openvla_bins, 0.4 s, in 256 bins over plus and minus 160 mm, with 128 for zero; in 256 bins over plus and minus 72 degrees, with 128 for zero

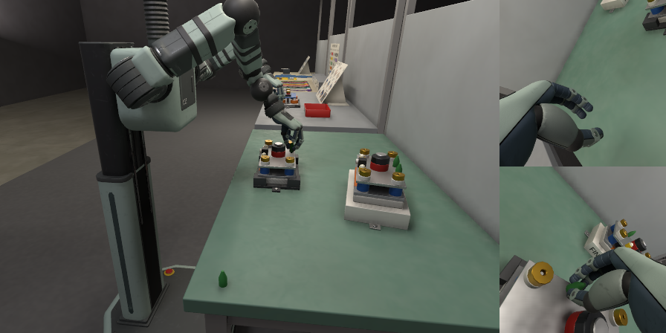R 135 -65 1004, 3 93 37, 92 13 -38, 6, tips 12 30 104, 20 47 105, 4 49 105, -8 36 47. L 100 -273 1316, 0 93 37, -90 -16 41, 24, tips 13 -21 104, 20 -57 106, 5 -58 105, -8 -34 55. Base. Camera 1248, 1 -93 -37

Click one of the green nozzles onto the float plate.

129 131 129 128 128 128 0 128 128 128 128 128 128 128 128 128 128 128 128 128 128 128 128 128 128 77 128 128 128 128 128 128 128 128 128 128 128 128 128 128 128
